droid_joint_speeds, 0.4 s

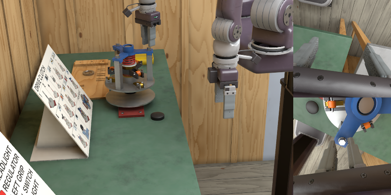R joints 11 17 30 107 0 26 132, 388 -251 257, -1 0 -100, 59 -81 -1, 24. L joints 40 12 24 138 -1 7 -39, 230 330 250, 0 0 -100, 0 100 0, 94. Torso joints 831. Base. Camera 537 1544 856, -7 -90 -42, -100 9 -3

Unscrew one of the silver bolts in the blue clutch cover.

[0.00, 0.07, 0.06, -0.02, 0.00, -0.11, -0.88, 0.75, 0.00, 0.00, 0.00, 0.00, 0.00, 0.00, 0.00, 0.00, 0.000, 0.000, 0.000, 0.000]
